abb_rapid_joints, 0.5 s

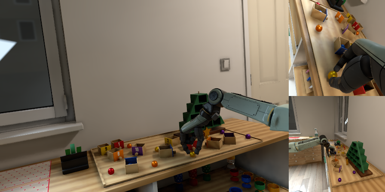R joints -7 4 99 22 -73 -38, 555 152 36, 0 0 -100, 71 70 0, 6, tips 20 38 149, 21 75 150, 8 53 88, -13 48 79. Torso joints 695. Base. Camera -176 652 391, 92 -37 -10, -38 -92 -10
MoveAbsJ [-7.4,3.6,99.4,22.3,-73.1,-38.3], vmax, fine, tool0;
g_MoveTo 6.3;
Set_thumb [19.7,38.5,148.7];
Set_index [20.8,75.2,149.7];
Set_middle [8.2,52.6,88.5];
Set_ring [-13.4,48.5,78.7];
Set_torso [695.1];
Set_base [0.0,0.0,0.0];

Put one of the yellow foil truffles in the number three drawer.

MoveAbsJ [-7.4,3.6,99.4,22.3,-73.2,-38.3], vmax, fine, tool0;
g_MoveTo 0.0;
Set_thumb [19.7,43.2,147.9];
Set_index [21.3,71.2,149.2];
Set_middle [8.3,52.5,83.0];
Set_ring [-13.4,49.5,74.2];
